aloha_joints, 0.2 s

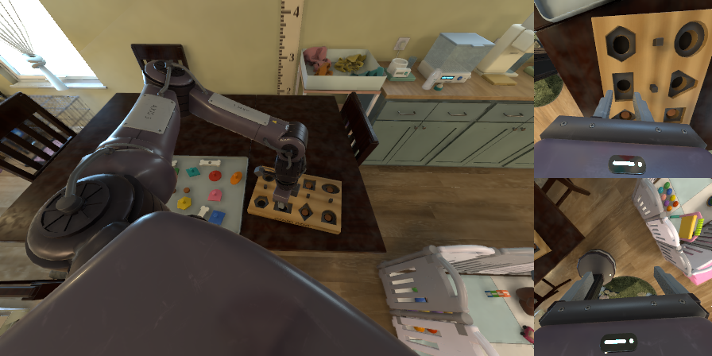R joints -15 131 8 108 -66 34 124, 430 -409 301, 0 0 -100, 0 -100 0, 110. L joints 91 44 -111 114 -71 -8 81, 399 165 88, 1 0 -100, 98 21 0, 36. Torso joints 884. Base. Head 35 55. Camera 115 40 669, 47 33 -82, 57 -82 0
[1.583, 0.770, -1.929, 1.997, -1.240, -0.140, 1.417, 0.33, -0.256, 2.289, 0.139, 1.878, -1.151, 0.597, 2.156, 1.00, 0.884, 0.000, 0.000, 0.000, 0.605, 0.960]

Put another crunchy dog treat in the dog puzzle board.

[1.596, 0.961, -1.962, 2.089, -1.233, -0.173, 1.258, 0.33, -0.256, 2.290, 0.138, 1.876, -1.151, 0.597, 2.155, 1.00, 0.884, 0.000, 0.000, 0.000, 0.603, 0.960]
